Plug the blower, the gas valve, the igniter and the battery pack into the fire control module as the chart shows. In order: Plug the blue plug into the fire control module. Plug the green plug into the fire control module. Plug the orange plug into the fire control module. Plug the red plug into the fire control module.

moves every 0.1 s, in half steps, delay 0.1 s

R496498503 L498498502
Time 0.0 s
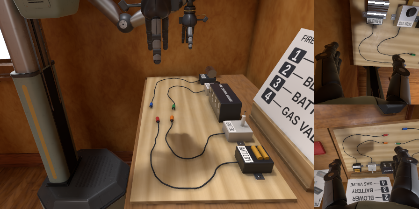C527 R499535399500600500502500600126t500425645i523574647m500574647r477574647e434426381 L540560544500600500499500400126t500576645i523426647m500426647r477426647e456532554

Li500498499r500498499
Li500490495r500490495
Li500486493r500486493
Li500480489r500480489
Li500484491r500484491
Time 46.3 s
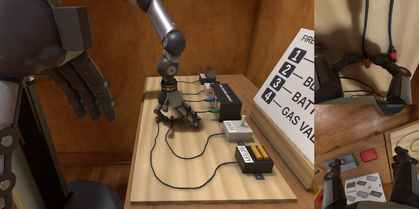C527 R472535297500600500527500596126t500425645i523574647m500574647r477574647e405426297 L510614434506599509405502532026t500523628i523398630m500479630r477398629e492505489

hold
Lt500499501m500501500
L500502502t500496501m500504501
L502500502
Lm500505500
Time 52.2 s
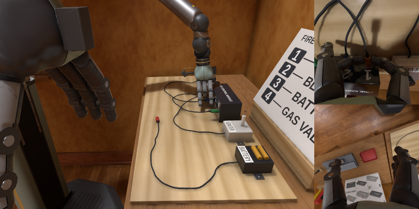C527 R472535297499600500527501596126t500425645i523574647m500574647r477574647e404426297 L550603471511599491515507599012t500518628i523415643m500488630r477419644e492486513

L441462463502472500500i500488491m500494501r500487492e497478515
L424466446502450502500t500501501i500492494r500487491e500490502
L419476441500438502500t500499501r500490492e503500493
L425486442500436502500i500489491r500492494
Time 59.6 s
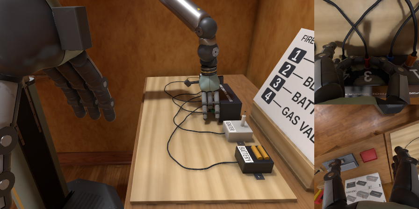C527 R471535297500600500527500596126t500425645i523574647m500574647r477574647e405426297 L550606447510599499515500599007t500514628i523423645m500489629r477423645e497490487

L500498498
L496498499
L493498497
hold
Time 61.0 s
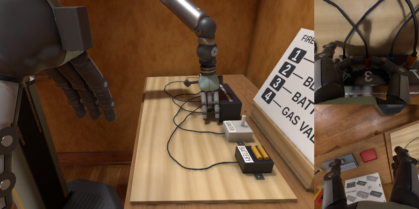C527 R472535297500600500527500596126t500425645i523574647m500574647r477574647e404426297 L550605447511599498514500599011t500517628i523423645m500488630r477423645e497489489

L479470506t500504499i500498499m500496499r500498499
L462460512t500504501i500488494m500494501r500488493
L435452519t500503501i500483491r500486492
L413450526i500486492r500482489
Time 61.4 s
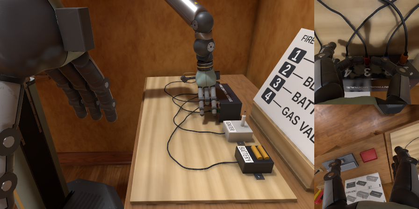C527 R472535297499600500527500596126t500425645i523574647m500574647r477574647e404426297 L546600448511599498514500599016t500519628i523420644m500485629r477420644e497484494

L400454531i500487491m500498501r500485490
L394460530i500490492r500489492e483470565
L394466530
L396472529i500495496r500496497
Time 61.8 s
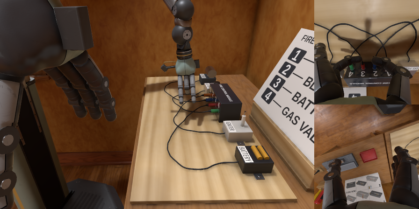C527 R472535297499600500527500596126t500425645i523574647m500574647r477574647e404426297 L522589454512599498514500599021t500521628i523401632m500482631r477401632e492475515

L415478523
L440484516
L462490512
L477494507
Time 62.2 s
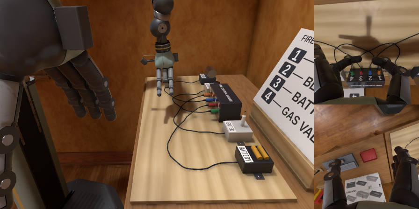C527 R472535297500600500527500596126t500425645i523574647m500574647r477574647e405426297 L506585459511599498514500599021t500521629i523397629m500482631r477397629e489475523

L489498504
hold
hold
hold
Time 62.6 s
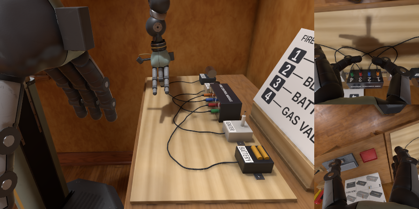C527 R472535297499600500527500596126t500425645i523574647m500574647r477574647e405426297 L504584459511599498514500599021t500521629i523397629m500482631r477397629e488475523

hold
L498498500
hold
hold
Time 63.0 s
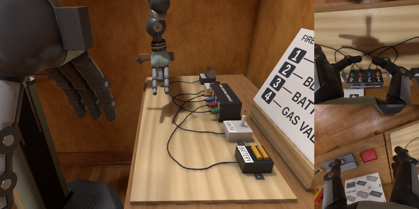C527 R472535297499600500527500596126t500425645i523574647m500574647r477574647e405426297 L504584459511599498514500599021t500521629i523397629m500482631r477397629e488474523

hold
hold
hold
hold
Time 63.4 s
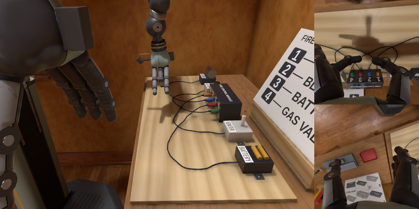C527 R472535297499600500527500596126t500425645i523574647m500574647r477574647e405426297 L504584459511599498514500599021t500521629i523397629m500482631r477397629e489474523

done
